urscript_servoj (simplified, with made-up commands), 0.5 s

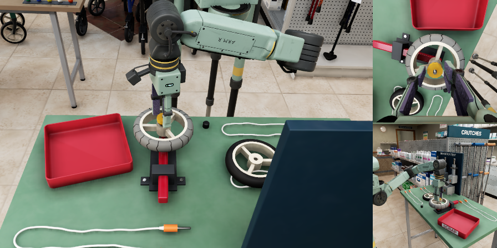R joints -14 108 70 102 67 105 -7, 567 -296 122, 0 0 -100, -100 -4 0, 42. Torso joints 570. Camera 1174 -445 670, -69 24 -68, 28 96 6
servoj([-0.2434, 1.8887, 1.2167, 1.7851, 1.1743, 1.8307, -0.1230])
rq_move(167)
set_torso([0.570])

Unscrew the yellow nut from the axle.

servoj([-0.2418, 1.8794, 1.2087, 1.7874, 1.1818, 1.8374, 0.9827])
